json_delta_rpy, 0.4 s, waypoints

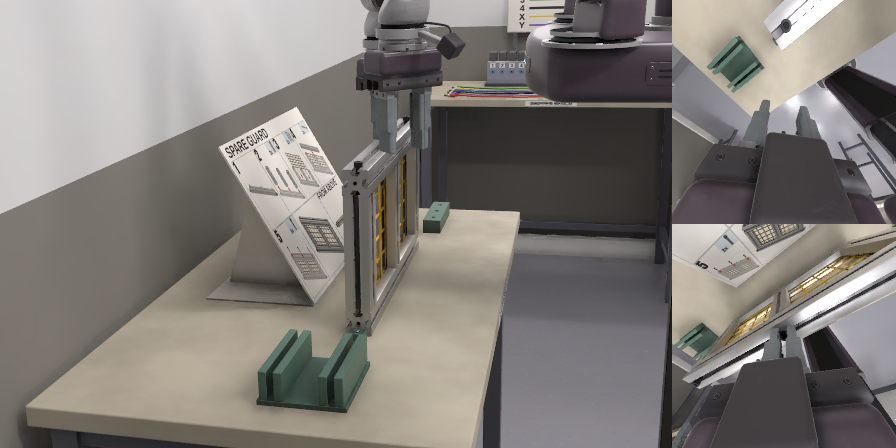R 380 4 273, 1 0 -100, -38 -93 0, 11. L 303 264 308, 0 0 -100, -73 -68 0, 40. Base. Camera 99 1432 537, 24 -93 -28, -97 -24 -3

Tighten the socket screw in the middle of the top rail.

{"right": {"position": {"x": -0.1, "y": 0.2, "z": 0.1}, "rotation": {"roll": 0.1, "pitch": 0.4, "yaw": -25.1}, "grip": 0.00}, "left": {"position": {"x": -0.1, "y": 0.0, "z": 0.0}, "rotation": {"roll": 0.0, "pitch": 0.0, "yaw": -0.1}}, "base": {"forward": -0.2, "left": -0.1, "turn_left": 0.0}}
